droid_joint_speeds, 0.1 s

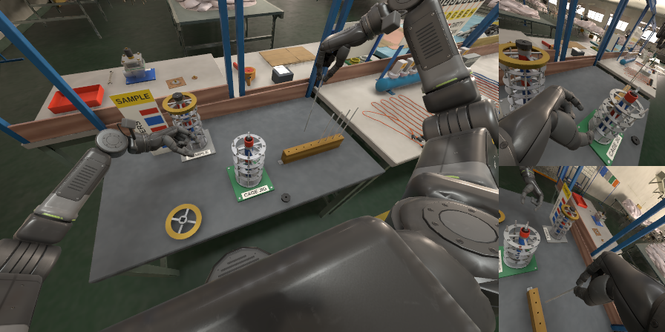R joints 69 68 -35 80 97 -89 -31, 481 -439 415, 4 3 -100, 74 67 5, 0, tips 15 38 124, 16 54 126, 7 44 67, -10 41 60, -22 40 54. L joints 51 32 -52 83 101 -52 14, 499 14 241, -41 -71 -58, -87 50 0, 29, tips 15 -16 125, 15 -76 125, 6 -44 74, -10 -40 66, -21 -39 60. Torso joints 344. Base. Head -21 54. Camera 65 -28 685, 53 -21 -82, -36 -93 0

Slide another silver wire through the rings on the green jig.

[0.40, -0.39, -0.03, 0.10, -0.04, -0.34, 0.23, 1.00, 0.000, 0.000, 0.000, 0.000, 0.000, 0.000, 0.000, 0.000, 0.000, 0.000, 0.000, 0.000, 0.000, 0.000, 0.000, 0.00, 0.00, 0.00, 0.00, 0.00, 0.00, 0.00, 0.70, 0.000, 0.000, 0.000, 0.000, 0.000, 0.000, 0.000, 0.000, 0.000, 0.000, 0.000, 0.000, 0.000, 0.000, 0.000, 0.000, 0.000, 0.000, 0.00, 0.00, 0.00]
